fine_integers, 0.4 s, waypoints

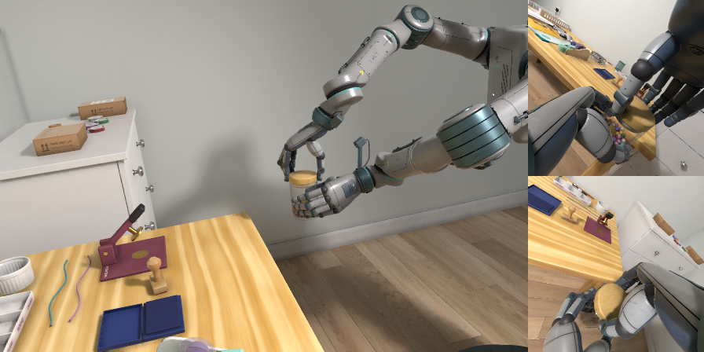R 606 162 131, 0 -1 -100, 100 -2 0, 62, tips 15 9 123, 21 86 123, 4 86 123, -13 77 120, -27 79 107. L 608 164 78, 91 -28 -31, -29 -96 2, 62, tips 12 -7 123, 21 -84 123, 4 -85 123, -12 -85 120, -27 -80 107. Camera 458 1170 493, 22 -92 -33, -97 -20 -11
60551,16167,13130,22412,21941,-99,6168,1516,909,12320,2093,8603,12262,372,8552,12308,-1291,7744,11989,-2745,7894,10683,60759,16409,7840,23770,-3343,17252,6208,1226,-738,12309,2079,-8371,12283,382,-8521,12326,-1234,-8543,11978,-2721,-7998,10668

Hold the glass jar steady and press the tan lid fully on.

60549,16189,13217,22414,21931,-71,4766,1773,4981,11010,2007,5906,12044,466,7074,12083,-1254,7511,11966,-2746,7951,10682,60711,16384,7871,23813,-3264,17307,4744,1577,-4843,11206,2025,-5881,12080,423,-7076,12091,-1180,-8019,11972,-2793,-7831,10709
